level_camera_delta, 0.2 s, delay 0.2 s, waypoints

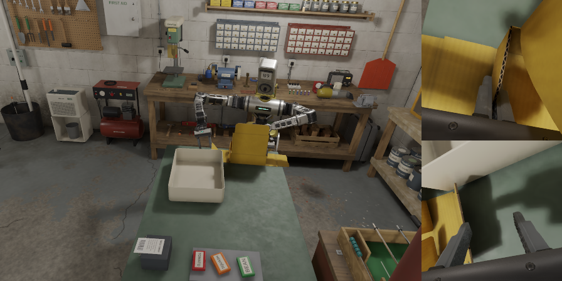R 12 1003 1636, 20 89 -40, -97 25 7, 61. L 416 1048 1585, -3 88 -47, -100 0 7, 3. Base. Camera 1926, 2 50 86, 100 -5 0

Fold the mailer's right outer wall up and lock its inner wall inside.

R531500495500500489501 L498516497502500500501 B500500500
